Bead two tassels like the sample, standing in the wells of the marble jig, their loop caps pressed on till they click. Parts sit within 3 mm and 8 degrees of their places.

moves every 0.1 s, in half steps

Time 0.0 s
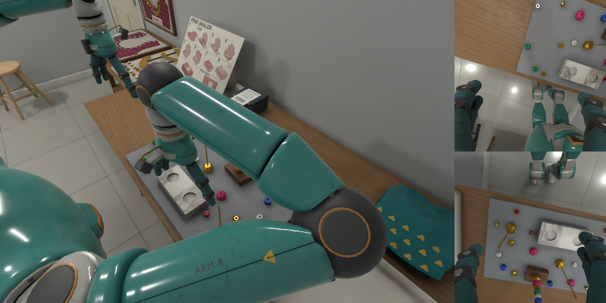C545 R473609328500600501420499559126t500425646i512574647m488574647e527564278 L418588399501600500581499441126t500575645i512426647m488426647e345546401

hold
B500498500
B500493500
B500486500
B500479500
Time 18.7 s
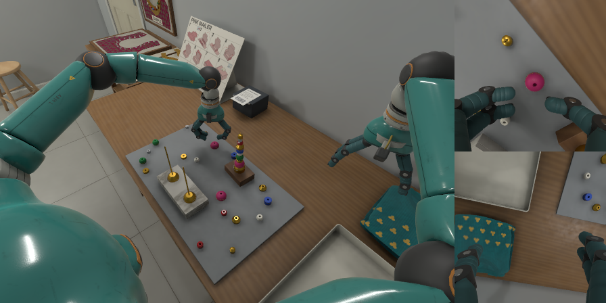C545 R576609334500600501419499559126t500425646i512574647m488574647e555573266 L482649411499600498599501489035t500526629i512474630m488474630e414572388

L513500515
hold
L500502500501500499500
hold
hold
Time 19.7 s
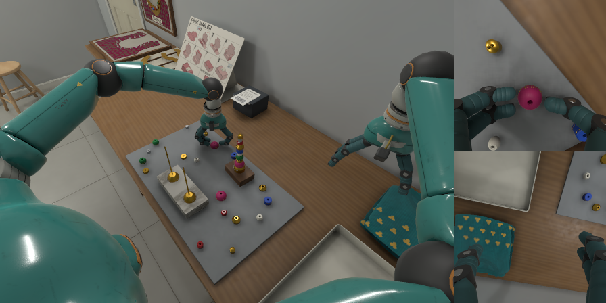C545 R576609334500600501419499559126t500425646i512574647m488574647e555573266 L483658412500600500599500489034t500526629i512475630m488475630e416577388

L501526499t500496500i500505500m500504500
L501512499t500497500i500505500m500504500
Lt500498500i500505500m500504500
Lt500502500i500500501m500500501
Lt500500499i500501499m500501499
hold
Lt500497500i500502500m500502500
Lt500497500
hold
L499502499
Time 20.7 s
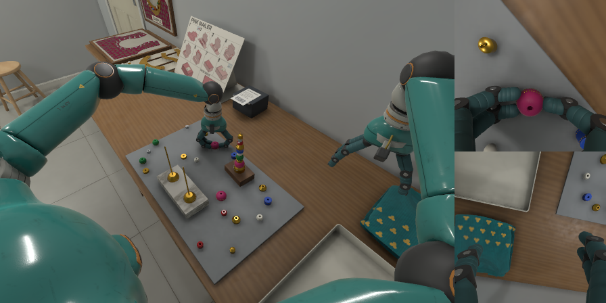C545 R576609334500600501419499559126t500425646i512574647m488574647e555573266 L484661412500600500599500489025t500522629i512481630m488480630e417579389

L497492497
L492474490
L479446473
L464426451
L452412434
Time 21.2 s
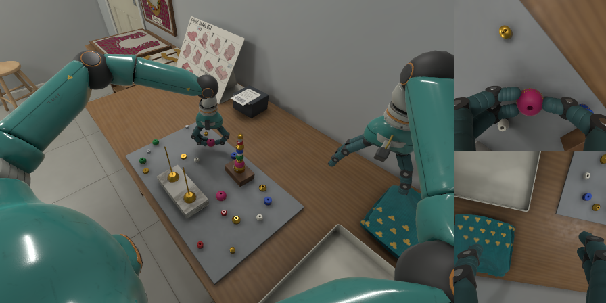C545 R576609334500600501419499559126t500425646i512574647m488574647e555573266 L479652406500600500599500489025t500522629i512481631m488480631e410571389

L447404425e429416492
L443402421
L443402421
L443404421t500497499i500503499m500503499
L444404422
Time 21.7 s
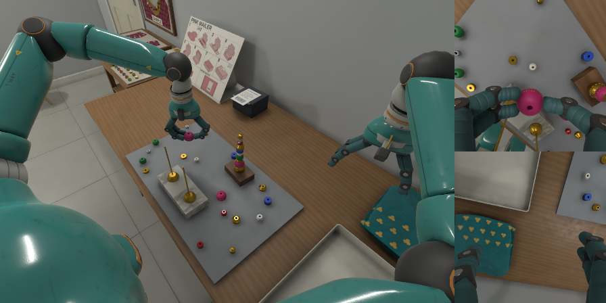C545 R576609334499600501419499559126t500425646i512574647m488574647e555573266 L464626386500600501599500489025t500522629i512481631m488480631e391552386

L445406423497498500500
L448410426e449456473
L459432444e462474482
L474456463e480496495
L488480484e496504502
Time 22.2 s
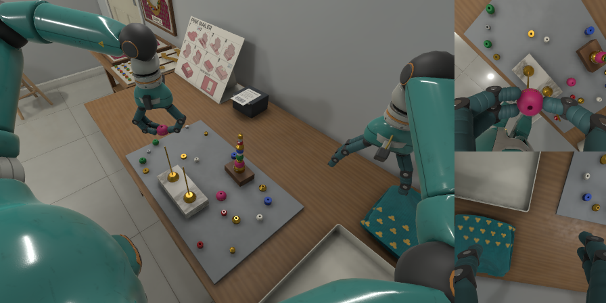C545 R576609334500600501419499559126t500425646i512574647m488574647e555573266 L452606369501600500599499490025t500522629i512481631m488480630e379544382

Le500504503
hold
hold
L500494500
L499488499
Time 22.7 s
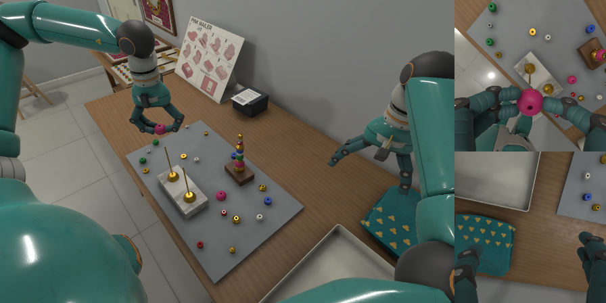C545 R576609334500600501419499559126t500425646i512574647m488574647e555573266 L452605369500600500599500490025t500522629i512481631m488480630e378544382

L499486499
L499488499
L499492499
hold
hold
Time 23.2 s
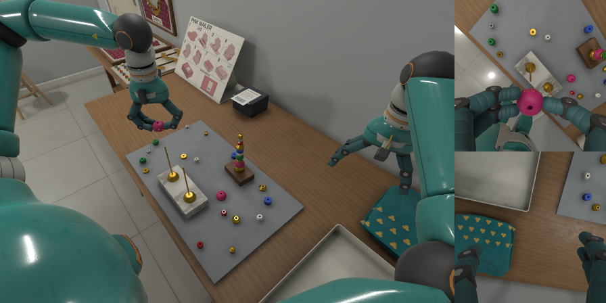C545 R576609334500600501419499559126t500425646i512574647m488574647e555573266 L452603368500600500599500490025t500522629i512481631m488480630e378543381

hold
L500518500
L500540500
L501562501
L500570503
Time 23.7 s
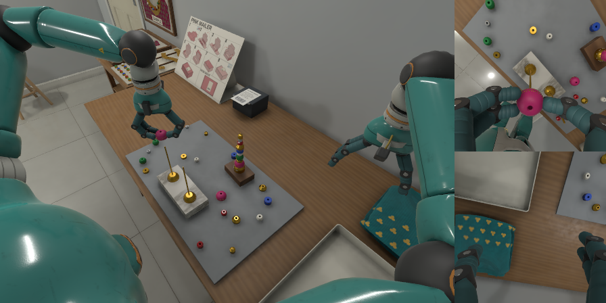C545 R576609334500600501419499559126t500425646i512574647m488574647e555573266 L452612369500600500599500490025t500522629i512481631m488480630e379546383

L500558500
L500538500
L500532500
L500538500
L500560500
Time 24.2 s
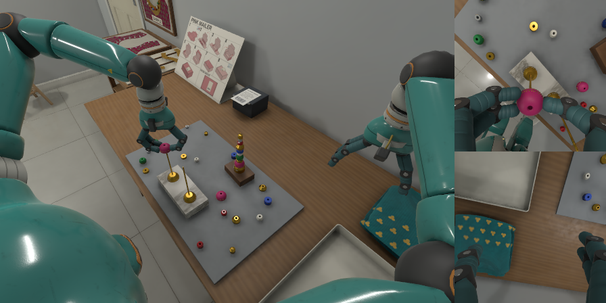C545 R576609334500600501419499559126t500425646i512574647m488574647e555573266 L452624369500600500599500490025t500522629i512481631m488480630e380550386

L500578500
L499572501
L499550499t500498499i500502499m500502499
L499524499t500499500i500501500m500501500
L500506500t500501500i500499500m500499500
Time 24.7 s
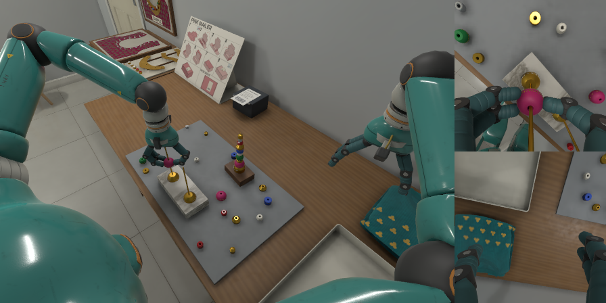C545 R576609334500600501419499559126t500425646i512574647m488574647e555573266 L452638369500600500599500490025t500523629i512481631m488480631e383557389

Lt500502500i500498500m500498500
Lt500504500i500496500m500496500
Lt500504500i500496500m500496500
Lt500502500i500495500
Lm500498500
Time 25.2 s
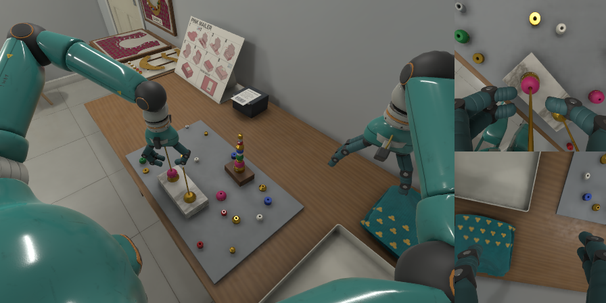C545 R576609334500600501419499559126t500425646i512574647m488574647e555573266 L452637369500600500599500490034t500527629i512476631m488475631e383557389

hold
L500488500e500488494
L500472500
L500440500
L501408501
